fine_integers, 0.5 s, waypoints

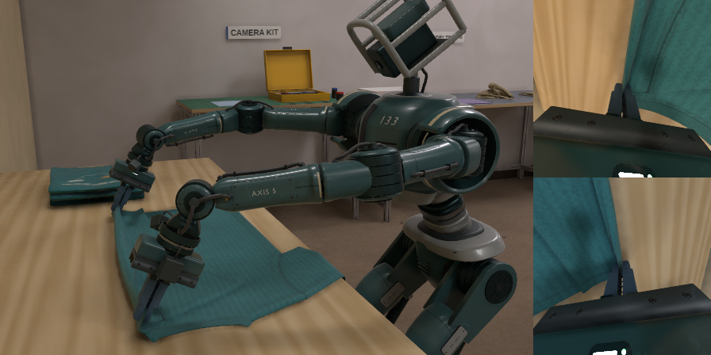R 716 -318 834, 48 1 -88, 88 -1 48, 4. L 717 314 833, 47 0 -88, -88 1 -47, 4. Base. Camera 784 1180 1269, -30 -92 -24, -95 31 -1
71632,-31752,83387,19531,19391,5103,408,71681,31401,83331,-19359,19597,-4747,386,0,0,0

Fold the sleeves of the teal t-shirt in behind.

72389,-31756,83261,19537,19391,5081,174,72418,31358,83210,-19353,19594,-4721,134,16,-28,0
